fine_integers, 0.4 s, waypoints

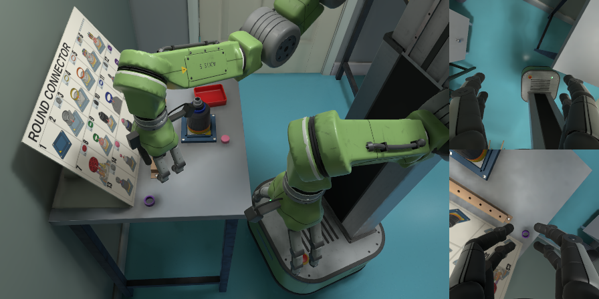R 565 -41 117, -1 0 -100, -26 96 0, 33, tips 18 -24 146, 18 24 146, -18 25 147, -18 -24 147. L 404 201 154, 0 0 -100, 0 -100 0, 126, tips 18 74 147, 18 -74 147, -18 -74 147, -18 74 147. Base. Camera 627 383 749, -26 -52 -81, -92 40 4
56533,-4135,11692,4149,-31028,50,3263,1841,-2423,14626,1842,2440,14631,-1842,2454,14679,-1842,-2443,14674,40382,20109,15447,31412,7,-7,12610,1842,7401,14657,1842,-7408,14653,-1842,-7408,14653,-1842,7409,14653,0,0,0

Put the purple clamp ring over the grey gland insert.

59448,-2953,1553,3756,-31134,29,3221,1841,-2430,14624,1842,2450,14626,-1842,2487,14687,-1842,-2511,14695,40402,20114,15425,31409,6,-28,12610,1842,7401,14657,1842,-7408,14653,-1842,-7408,14653,-1842,7409,14653,-10,3,1
